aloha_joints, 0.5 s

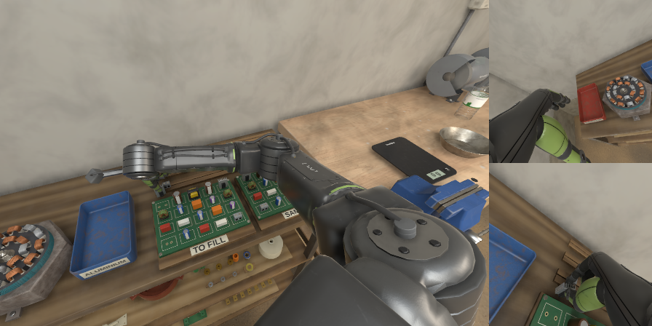R joints 66 28 -72 92 32 -90 79, 573 -137 45, 0 -1 -100, 93 -38 0, 0, tips 11 41 122, 16 58 125, 7 45 62, -10 43 56, -22 41 51. L joints -10 119 26 104 105 -63 28, 461 372 329, 0 0 -100, -100 0 0, 96, tips 15 12 123, 21 -106 124, 4 -106 125, -13 -107 122, -28 -104 102. Torso joints 433. Base. Head -42 43. Camera 84 -53 545, 54 -48 -69, -66 -75 0
[-0.168, 2.070, 0.458, 1.819, 1.825, -1.098, 0.493, 1.00, 0.015, 0.012, 0.123, 0.021, -0.106, 0.124, 0.004, -0.106, 0.125, -0.013, -0.107, 0.122, -0.028, -0.104, 0.102, 1.148, 0.495, -1.261, 1.612, 0.561, -1.578, 1.383, 0.00, 0.011, 0.041, 0.122, 0.016, 0.058, 0.125, 0.007, 0.045, 0.062, -0.010, 0.043, 0.056, -0.022, 0.041, 0.051, 0.433, 0.000, 0.000, 0.000, -0.725, 0.756]

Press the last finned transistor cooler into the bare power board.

[-0.169, 2.071, 0.458, 1.819, 1.825, -1.097, 0.493, 1.00, 0.015, 0.012, 0.123, 0.021, -0.106, 0.124, 0.004, -0.106, 0.125, -0.013, -0.107, 0.122, -0.028, -0.104, 0.102, 1.151, 0.493, -1.259, 1.612, 0.564, -1.581, 1.382, 0.00, 0.022, 0.073, 0.105, 0.024, 0.022, 0.105, 0.007, 0.045, 0.062, -0.010, 0.043, 0.055, -0.022, 0.042, 0.051, 0.433, 0.000, 0.000, 0.000, -0.724, 0.755]
